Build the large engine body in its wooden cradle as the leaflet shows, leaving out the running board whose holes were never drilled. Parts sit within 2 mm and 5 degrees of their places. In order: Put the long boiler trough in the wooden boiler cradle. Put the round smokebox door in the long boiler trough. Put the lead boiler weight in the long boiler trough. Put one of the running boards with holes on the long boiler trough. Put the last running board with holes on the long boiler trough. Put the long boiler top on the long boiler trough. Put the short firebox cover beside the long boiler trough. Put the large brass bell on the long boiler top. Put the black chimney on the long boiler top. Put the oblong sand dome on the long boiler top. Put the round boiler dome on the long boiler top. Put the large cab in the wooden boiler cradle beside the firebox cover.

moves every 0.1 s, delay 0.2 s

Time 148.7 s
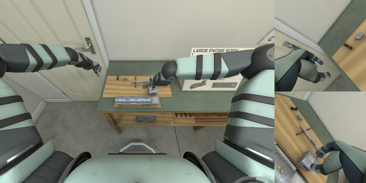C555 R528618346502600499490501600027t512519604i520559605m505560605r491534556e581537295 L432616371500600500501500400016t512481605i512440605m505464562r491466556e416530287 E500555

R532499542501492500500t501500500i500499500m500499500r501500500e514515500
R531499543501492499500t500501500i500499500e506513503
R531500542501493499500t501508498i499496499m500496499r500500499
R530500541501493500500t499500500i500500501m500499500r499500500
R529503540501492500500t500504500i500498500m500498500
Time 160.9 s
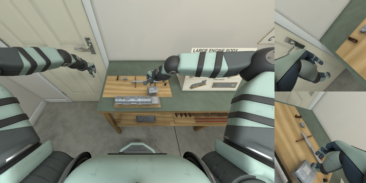C555 R525616351500600502477499597023t512522605i520557606m505557605r492534555e583539296 L424617370500600500501500400016t512481605i512440605m505464562r491466556e411532285 E500555

R546499523499509499500e516509495
R545499522500508499500
R544501521500508499500
R536509517500507499500
R525519511500505499500
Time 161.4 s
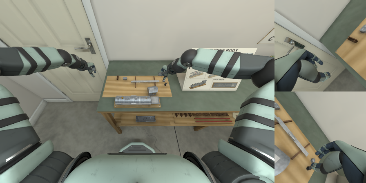C555 R549616364501600500493500600023t512522605i520557606m505557605r492534555e593543292 L424617370500600500501500400016t512481605i512440605m505464562r491466556e411532285 E500555

R513526505500503500500 L500499499
R504528501
R500529499
R499528499
R499523499
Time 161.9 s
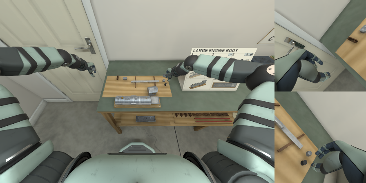C555 R559628368502600499500501600023t512522605i520557606m505557605r492534555e595549293 L424617370500600500501500400016t512481605i512440605m505464562r491466556e411532285 E500555

R500516498e499513505
R500507499
R501502499
R500499499
hold
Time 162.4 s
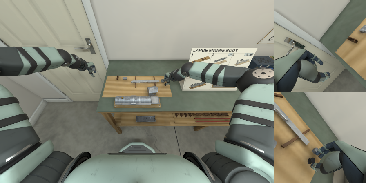C555 R559637368502600499499501600023t512522605i520557606m505557605r492534555e595555295 L424617370500600500501500400016t512481605i512440605m505464562r491466556e411532285 E500555

hold
hold
hold
R499499499
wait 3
R500506498
R501512498
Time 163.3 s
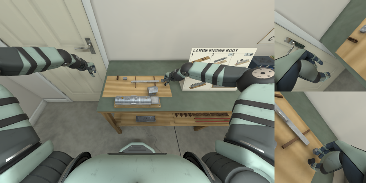C555 R558637368502600499499501600023t512522605i520557606m505557605r492534555e595555296 L424617370500600500501500400016t512481605i512440605m505464562r491466556e411532285 E500555

R501513499
R500511499
R500506499
hold
hold
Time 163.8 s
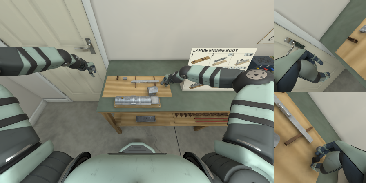C555 R558643368502600499499501600023t512522605i520557606m505557605r492534555e594557297 L424617370500600500501500400016t512481605i512440605m505464562r491466556e411532285 E500555

Rt500503500i500497500m500498500
Rt500506500i500494500m500495500
Rt500506500
Rt500506500i500494500m500495500
Rt500505500i500494500m500495500
Rt500505500i500494500m500495500
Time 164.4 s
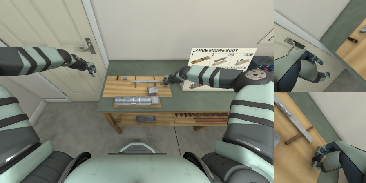C555 R558643368502600499499501600013t512527605i520552606m505553605r492534555e594558297 L424617370500600500501500400016t512481605i512440605m505464562r491466556e411532285 E500555

Rt500501499i500498499m500495500
Rt501503499i499497499m500499500
Rt501508497i499495498m500498498r500500499
Rt501512496i499494498m500497498r500500497
hold
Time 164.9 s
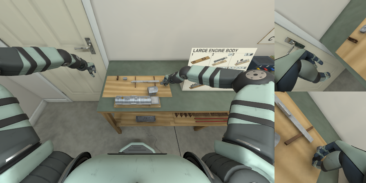C555 R558643368502600499499501600008t512528605i520548606m505549606r492534555e594558297 L424617370500600500501500400016t512481605i512440605m505464562r491466556e411532285 E500555

Rt501510497
Rm500496498r500500498
Rr500500498
hold
R500498499r500500498
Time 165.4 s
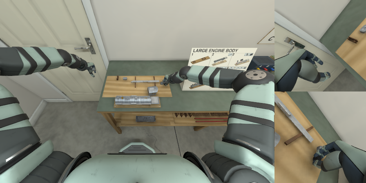C555 R558643368502600499499501600005t512530604i521547606m505549605r492534552e594558297 L424617370500600500501500400016t512481605i512440605m505464562r491466556e411532285 E500555

R500494499
R500488499
R500479499r500501498
R500471499
R500469498
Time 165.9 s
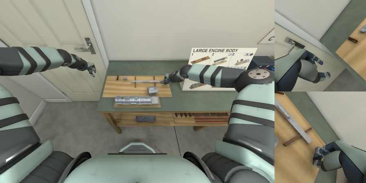C555 R558640368502600499499501600005t512530604i521547606m505549605r492534550e594556296 L424617370500600500501500400016t512481605i512440605m505464562r491466556e411532285 E500555

R500469498
R500469499t502509497r500501499
R498469499e499489496
R489472494500498500500
R479477489500495500500
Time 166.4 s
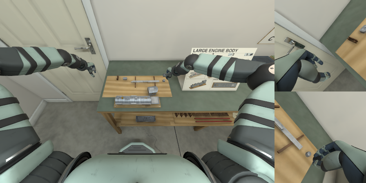C555 R558623368502600500500500600005t512530604i521547606m505549605r492535548e595548293 L424617370500600500501500400016t512481605i512440605m505464562r491466556e411532285 E500555

R467486483500493500500
R458495479500491501500
R454499477501490501500
R454499477501490501500
R454499477501490500500e481497510
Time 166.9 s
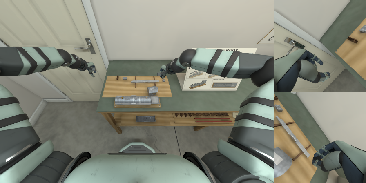C555 R543615361501600500488500599005t512530604i521547606m505549605r492536547e592542292 L424617370500600500501500400016t512481605i512440605m505464562r491466556e411532285 E500555

R454499477501490500500
R455500477500490501500
R455499478500490501500
R455499477501490501500
R454499477501490501500
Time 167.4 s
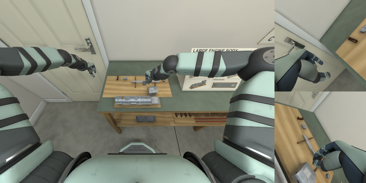C555 R518616349501600502470498595005t513530604i521547606m505549605r492536547e582539296 L424617370500600500501500400016t512481605i512440605m505464562r491466556e411532286 E500555

R455499477501490501500e470500508
R455500477501490501500e469502508
R456500477501490501500e468502506
R455500478501490501500e466501504
R455500477501490500500e465502503
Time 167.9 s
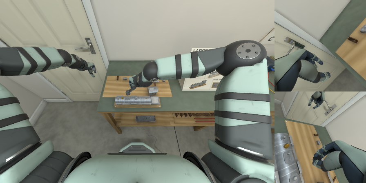C555 R493616338499600504452496588005t513530604i521547606m505549605r492536547e566537300 L424617370500600500501500400016t512481605i512440605m505464562r491466556e411532286 E500555

R458501478501491500500
R468509483500493501500
R481516489500496501500
R493517495
R500513498
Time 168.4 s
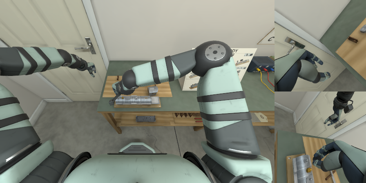C555 R472619328498600504439496579005t513530604i521547606m505549605r492536547e549538302 L424617370500600500501500400016t512481605i512440605m505464562r491466556e412532286 E500555

R502506499
hold
hold
hold
hold
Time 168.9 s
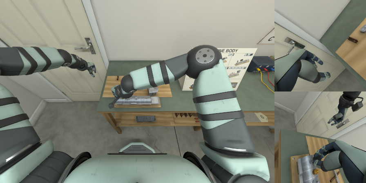C555 R471623327498600505439495579005t513530604i521547606m505549605r492536547e546542303 L424617370500600500501500400016t512481605i512440605m505464562r491466556e411532286 E500555

hold
hold
R502499499
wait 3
R501502499
R501504499
hold
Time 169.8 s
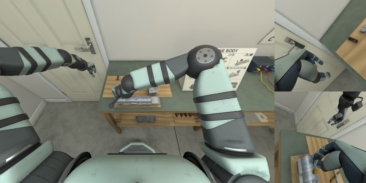C555 R471623327498600505439495579005t513530604i521547606m505549605r492536547e546542303 L424617370500600500501500400016t512481605i512440605m505464562r491466556e411532286 E500555

hold
hold
R501501499
R501502499
R501503499
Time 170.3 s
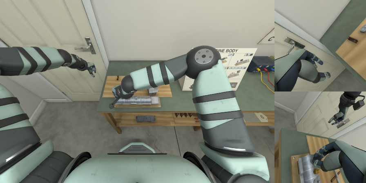C555 R471625327498600505439495579005t513530604i521547606m505549605r492536547e546542303 L424617370500600500501500400016t512481605i512440605m505464562r491466556e411532286 E500555

R501503499
R501502499
hold
hold
hold
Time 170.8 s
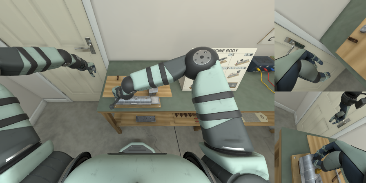C555 R471626328498600505439495579005t513530604i521547606m505549605r492536547e546543303 L424617370500600500501500400016t512481605i512440605m505464562r491466556e411532286 E500555

R501501499
R501502499t501507499i499496499
R501502498t500502500i500498500m500499500
Rt500499500i500501500m500501500
hold
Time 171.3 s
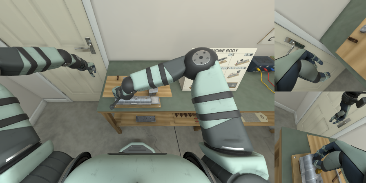C555 R471627328498600505439495579006t512530605i521548606m505549605r492536547e546544304 L424617370500600500501500400016t512481605i512440605m505464562r491466556e411532286 E500555

Rt500499499i500501499
R501499499i500501500m500501500
Rt500497500i500503500m500503500
Rt500496500i499507500m500506500r500499502
Ri499505500m500505500r500499504
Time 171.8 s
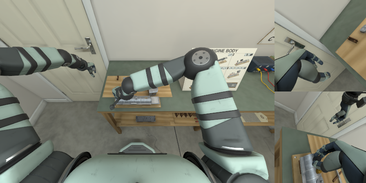C555 R471627328498600505439495579009t512528604i521549606m505551605r492536547e546544304 L424617370500600500501500400016t512481605i512440605m505464562r491466556e411532286 E500555

Rm500502500r500498505
Rm500499500r500499505
Rr500499504
Rr500500503
hold
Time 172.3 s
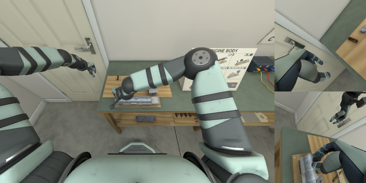C555 R471627328498600505439495579018t512525604i520555606m505555605r492534553e546544304 L424617370500600500501500400016t512481605i512440605m505464562r491466556e411532286 E500555

Rt500499500
Lt500501499
Lt500504500i500496501m500500504
Lt500512501i501487501m499497517
Lt500522500i504478500m498480535
Lt500525499i506478499m498459539
Lt501520497i505484498m501454525
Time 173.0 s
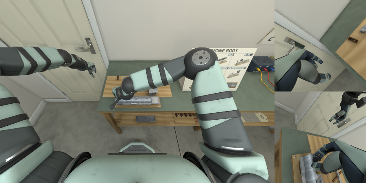C555 R471627328498600505439495579018t512524604i520555606m505554605r492534555e546544304 L424617370500600500501500400027t512487606i513432607m505464572r491466556e411532286 E500555

Li504491498m502467509
Lt500505499m502480500
hold
hold
Lm500498500
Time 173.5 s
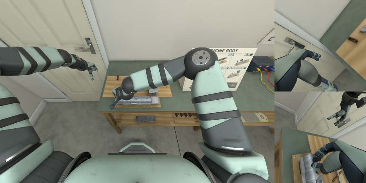C555 R471627328498600505439495579018t512524604i520555606m505554605r492534555e546544304 L424617370500600500501500400081t513511603i519413605m505414605r491466556e411532286 E500555

R501497499 L504500500t500498500i501501500m500503500
R501485499 L522505504t500495501i500505500m500506500
R504473500 L541511509500501500500t500492501i500508500m500510500
R516471506500502500500 L551514512t500490501i500508499m500511500e528512524
R528478513500506500500 L552514513500502501500t500489500m500511500
